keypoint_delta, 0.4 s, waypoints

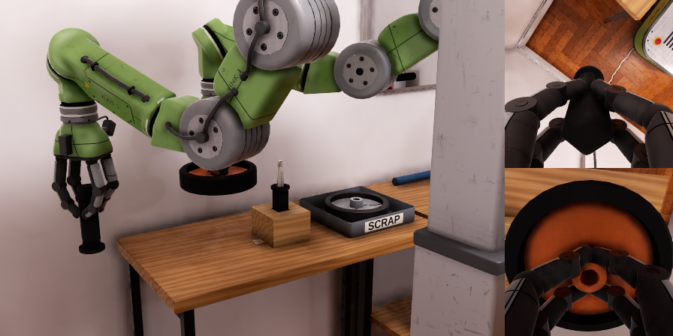R -77 335 1195, -1 100 0, -81 -1 -58, 0, tips 20 -2 146, 18 8 147, -18 8 147, -18 -7 147. L -286 340 970, 0 100 0, 93 0 -38, 2, tips 18 9 146, 18 -10 146, -18 -10 146, -18 9 145. Base. Camera 1274, 0 27 96, 100 2 0

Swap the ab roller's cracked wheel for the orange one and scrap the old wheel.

R556453551501501500501501500t498512494i500481490m500481490r500520490 L501500500496500502504499498t497476486i503534480m504534477r504469481 B500500500
